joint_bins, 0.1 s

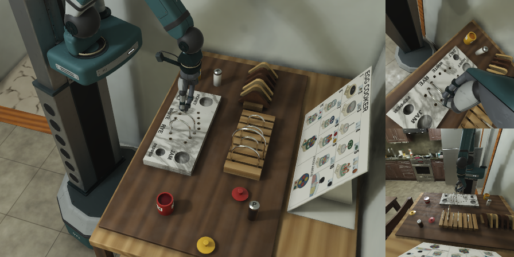R joints -6 19 120 41 -103, 463 5 149, 19 -57 -80, -25 76 -60, 0, tips 14 38 124, 22 51 124, 4 49 125. Torso joints 714. Base. Camera 1046 -738 1066, -40 55 -73, 81 59 0

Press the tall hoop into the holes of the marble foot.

128 134 115 135 128 46 128 125 128 128 131 128 128 133 128 128 128 128 128
